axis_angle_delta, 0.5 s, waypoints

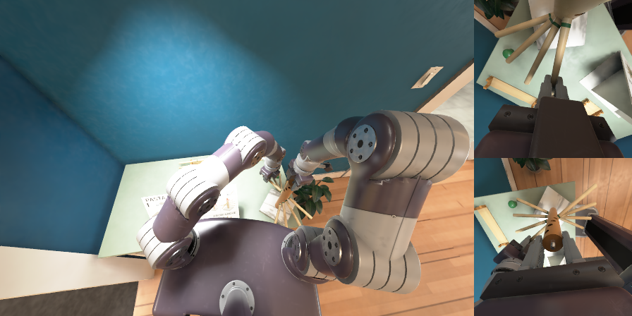R 323 -207 325, 1 -1 -100, -96 -26 -1, 37. L 406 -123 193, -1 0 -100, -71 70 1, 11. Base. Camera 14 4 933, 57 4 -82, 8 -100 0

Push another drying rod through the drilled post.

right position: 0.0 0.0 0.0; rotation: 0.04 -0.01 1.00 1.8; gripper: 0.0
left position: -0.1 0.2 0.0; rotation: 0.08 -0.45 0.89 0.7; gripper: 0.0
base: 0.0 0.0 0.0
